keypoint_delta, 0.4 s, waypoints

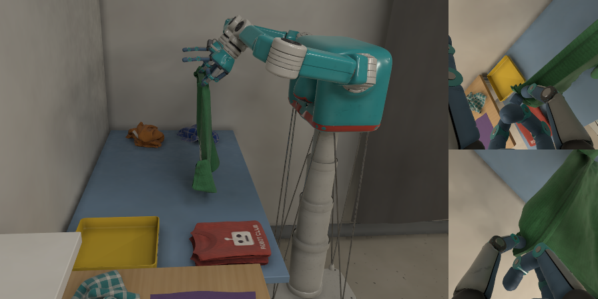R -76 308 1541, -64 76 -8, 12 0 -99, 3, tips 0 -4 120, -17 0 79, 0 12 124, -98 0 106. L -55 309 1336, -63 77 -8, -11 1 99, 2, tips 0 6 121, 99 0 106, 0 -9 124, 17 0 79. Base. Camera 786, 2 38 92, 100 -4 0

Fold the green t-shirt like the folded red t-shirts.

R500499499501501498500502507t500504498i500500501m500489494r500500500 L500500500500501495499501504t500495497i499500500m500506496r500500501 B500500500
